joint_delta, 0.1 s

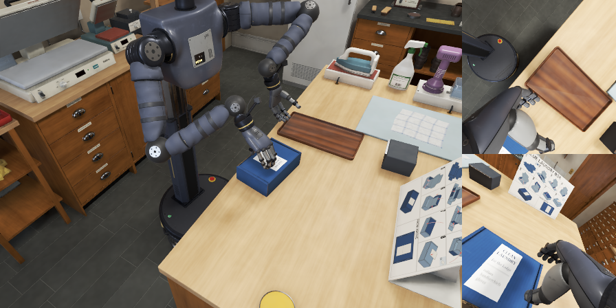R joints 25 25 -41 120 11 -93 50, 490 -106 1021, 1 6 -100, 100 -3 1, 73, tips 15 3 125, 21 90 125, 4 91 126, -12 91 122, -27 92 108. L joints 96 43 -127 134 45 -76 -80, 435 201 1034, 87 5 -49, 49 -16 86, 83, tips 15 2 124, 21 -95 125, 4 -96 126, -13 -96 121, -28 -97 106. Torso joints 846. Base. Camera 932 -814 1799, -47 57 -68, 78 63 -1

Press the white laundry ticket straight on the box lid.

R485568557539565507478499t500500500i500500500m500500500r500499500l500501500 L500499500501500499501501t500500500i500500500m500500500r500500500l500500500 B500500500
